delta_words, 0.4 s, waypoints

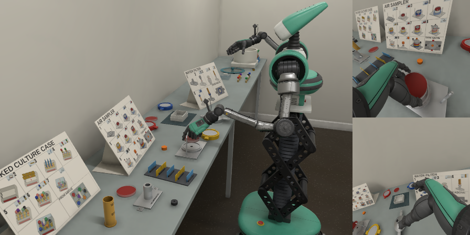R 398 403 2248, -52 58 -63, -77 0 64, 96, tips 15 -12 123, 21 106 124, 4 106 125, -13 107 122, -28 104 102. L 78 746 1623, -18 90 39, 91 0 42, 57, tips 15 2 125, 15 -96 125, 6 -45 62, -10 -43 56, -22 -42 51. Base. Camera 828, 0 36 93, 100 1 0

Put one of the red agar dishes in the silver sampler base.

R right 0t500500500r500500500l500500500 L down 32 near 1 tipaway 0 close 16t500489502i501510501m500500500r500500500l500500500
